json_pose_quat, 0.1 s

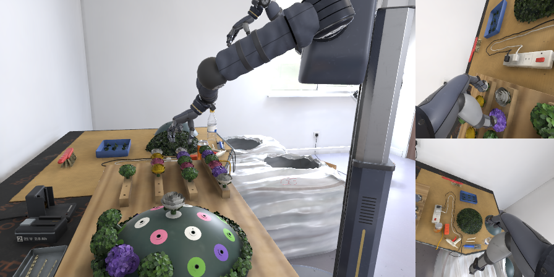R 456 -394 603, 0 0 -100, 100 0 0, 96, tips 15 -12 123, 21 106 124, 4 106 125, -13 107 122, -28 104 102. L 588 8 184, 1 36 -93, -100 3 0, 68, tips 15 -5 125, 24 -88 125, 7 -89 126, -10 -40 66, -21 -39 60. Base. Camera 71 1004 471, 36 -90 -24, -93 -37 1
{"right": {"position": [0.456, -0.394, 0.603], "rotation": [0.000, -0.707, -0.707, 0.000], "gripper": 0.096, "thumb": [0.015, -0.012, 0.123], "index": [0.021, 0.106, 0.124], "middle": [0.004, 0.106, 0.125], "ring": [-0.013, 0.107, 0.122], "little": [-0.028, 0.104, 0.102]}, "left": {"position": [0.588, 0.008, 0.184], "rotation": [0.130, -0.686, 0.704, 0.129], "gripper": 0.068, "thumb": [0.015, -0.005, 0.125], "index": [0.024, -0.088, 0.125], "middle": [0.007, -0.089, 0.126], "ring": [-0.010, -0.040, 0.066], "little": [-0.021, -0.039, 0.060]}, "base": [0.000, 0.000, 0.000]}

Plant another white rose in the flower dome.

{"right": {"position": [0.456, -0.393, 0.603]}, "left": {"position": [0.594, -0.007, 0.168], "rotation": [0.131, -0.685, 0.705, 0.125], "gripper": 0.069}}
